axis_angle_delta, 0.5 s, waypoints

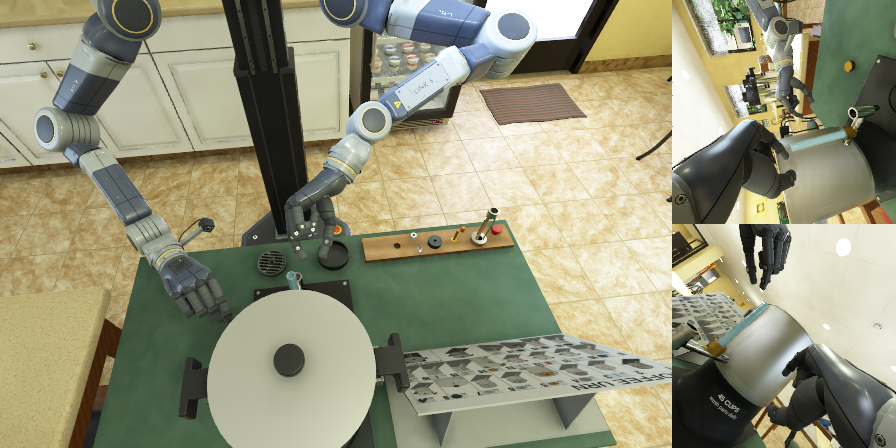R 568 -81 185, 68 41 -61, 39 50 77, 30, tips 15 15 124, 15 78 125, 7 44 74, -10 40 66, -21 39 59. L 515 95 298, 84 0 -55, -3 100 -4, 8, tips 15 -31 124, 15 -63 125, 6 -43 74, -10 -41 66, -22 -39 59. Base. Camera 830 113 807, -59 4 -81, 10 100 -2

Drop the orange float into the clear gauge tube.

right position: 0.0 0.0 0.0; gripper: 3.0; thumb: 0.0 0.1 0.0; index: 0.0 0.0 0.0; middle: 0.0 0.0 0.0; ring: 0.0 0.0 0.0; little: 0.0 0.0 -0.1
left position: -8.0 16.2 -5.6; rotation: -0.08 0.74 0.67 16.3; gripper: 1.0; thumb: 0.0 0.2 0.0; index: 0.0 -0.2 0.0; middle: 0.0 0.0 0.1; ring: 0.0 0.0 0.0; little: 0.0 0.0 0.0
base: 0.0 0.0 0.0
